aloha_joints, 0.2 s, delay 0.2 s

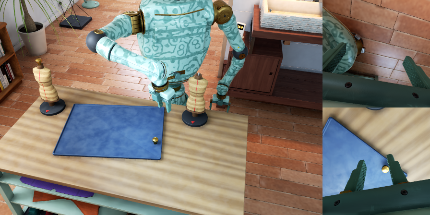R joints 111 41 -111 96 -96 88 -98, 492 -190 1010, -8 16 -98, 86 52 2, 40. L joints 8 37 -103 54 -18 -22 100, 12 358 462, 0 0 -100, 47 88 0, 110. Torso joints 337. Base. Camera 1453 -477 1862, -73 21 -65, 27 96 0
[0.132, 0.653, -1.804, 0.945, -0.313, -0.377, 1.747, 1.00, 1.944, 0.722, -1.933, 1.674, -1.674, 1.529, -1.705, 0.37, 0.337, 0.000, 0.000, 0.000]

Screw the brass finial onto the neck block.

[0.131, 0.653, -1.803, 0.944, -0.313, -0.377, 1.748, 1.00, 1.851, 0.663, -2.049, 1.518, -1.810, 1.417, -2.116, 0.37, 0.337, 0.000, 0.000, 0.000]
